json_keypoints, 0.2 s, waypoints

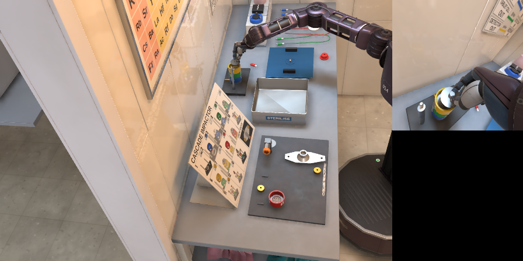R 526 -574 897, 34 2 -94, 4 -100 -1, 0, tips 12 30 104, 17 46 105, 6 38 53, -9 36 47, -18 35 43. Base. Camera 1004 934 2142, -10 -68 -73, -94 30 -15
{"arm": {"points": [484.4, -576.2, 1010.0, 525.1, -563.6, 897.4, 526.0, -583.6, 897.2], "thumb": [11.6, 29.8, 103.9], "index": [16.9, 46.1, 105.4], "middle": [5.6, 38.1, 52.8], "ring": [-8.5, 36.4, 47.2], "little": [-18.3, 35.3, 43.1]}, "base": [0.0, 0.0, 0.000]}

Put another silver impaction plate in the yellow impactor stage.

{"arm": {"points": [489.3, -574.9, 1004.0, 530.7, -565.1, 891.3, 530.9, -585.1, 891.4], "thumb": [14.9, 43.0, 99.2], "index": [16.7, 32.9, 99.6], "middle": [5.5, 38.2, 52.7], "ring": [-9.0, 35.8, 47.7], "little": [-17.9, 34.9, 43.5]}, "base": [0.0, 0.0, 0.001]}
